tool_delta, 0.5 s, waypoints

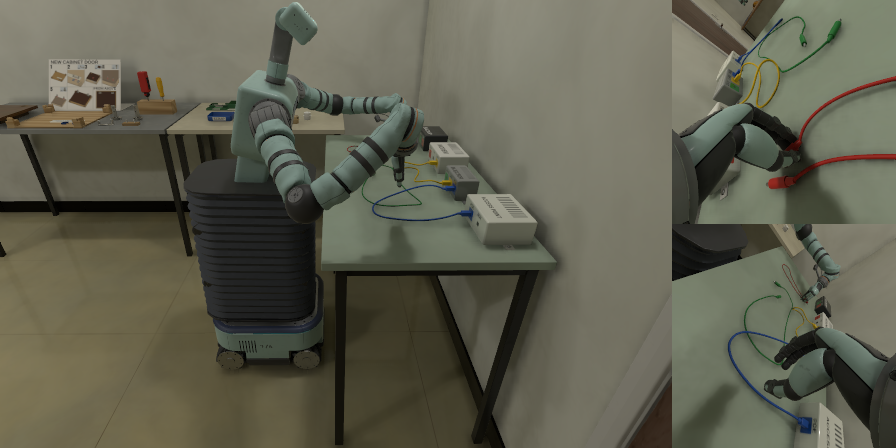R 171 403 944, 10 100 -1, 13 0 99, 26, tips 13 20 105, 20 58 105, 5 59 106. L 255 530 1516, 2 100 0, -16 0 99, 9, tips 13 -27 105, 20 -50 106, 5 -49 106. Base. Camera 1343, 0 50 87, 100 0 0

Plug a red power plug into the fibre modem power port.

R500501500500500500501t500500500i500500500m500500500 L500502504500500500491t501487496i499507497m500507497 B500500500
